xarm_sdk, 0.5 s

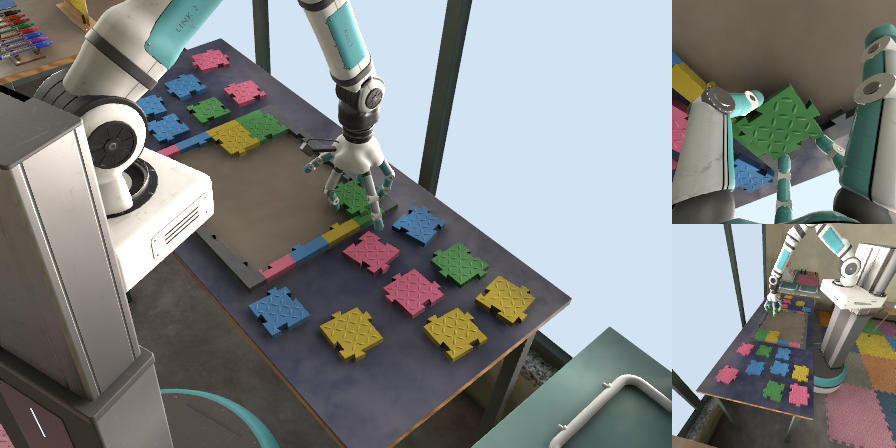R 554 -167 33, 1 -1 -100, 94 -34 2, 86, tips 0 -51 147, 110 -35 131, 30 42 147, -30 41 147, -110 -36 131. Base. Camera -363 -617 938, 63 34 -70, 50 -86 3
arm.set_servo_cartesian([554.2, -166.8, 33.0, 179.0, 0.5, 70.2])
arm.set_gripper_position(465)
arm.move_thumb(0.0, -51.1, 147.2)
arm.move_index(110.4, -35.4, 131.2)
arm.move_middle(30.2, 41.9, 146.8)
arm.move_ring(-29.8, 41.3, 146.6)
arm.move_little(-109.9, -35.6, 131.5)
base.move(0.0, 0.0, 0.0)

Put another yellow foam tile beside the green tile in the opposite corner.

arm.set_servo_cartesian([547.3, -195.8, 61.3, 179.0, 0.4, 63.6])
arm.set_gripper_position(528)
arm.move_thumb(0.0, -56.6, 147.2)
arm.move_index(112.0, -36.4, 130.2)
arm.move_middle(33.3, 46.3, 146.9)
arm.move_ring(-33.6, 46.3, 146.6)
arm.move_little(-112.0, -36.6, 129.4)
base.move(0.0, 0.2, 0.0)
